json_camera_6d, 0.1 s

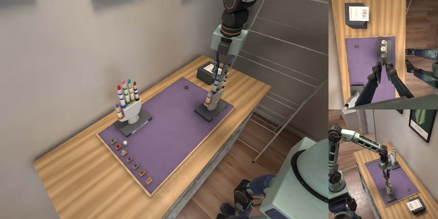R 223 -144 670, 6 58 81, 85 39 -34, 14. Base. Camera 658, 0 -66 -75
{"arm": {"position": [0.223, -0.144, 0.670], "rotation": [0.518, -0.717, 0.467, 0.853, 0.392, -0.344], "gripper": 0.014}, "base": [0.000, 0.000, 0.000]}

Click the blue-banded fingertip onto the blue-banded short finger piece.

{"arm": {"position": [0.223, -0.137, 0.677], "rotation": [0.518, -0.717, 0.467, 0.853, 0.393, -0.343], "gripper": 0.000}, "base": [0.000, 0.000, 0.000]}
